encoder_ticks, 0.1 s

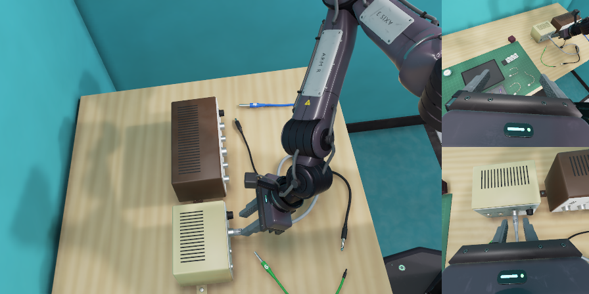R joints 97 117 -132 135 -28 -54 -60, 329 -451 891, 46 -41 -79, -66 -75 0, 33. L joints 79 56 -59 114 -66 15 -100, 488 63 1147, 20 -71 -67, -96 -28 0, 110. Torso joints 753. Camera 580 -122 1787, -32 -47 -82, -71 70 -12
3152,3378,542,3589,1728,1432,1361,33,2945,2688,1381,3350,1299,2224,912,110,753

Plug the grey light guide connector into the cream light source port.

3214,3428,626,3655,1483,1439,1499,32,2944,2688,1381,3349,1300,2223,911,110,754
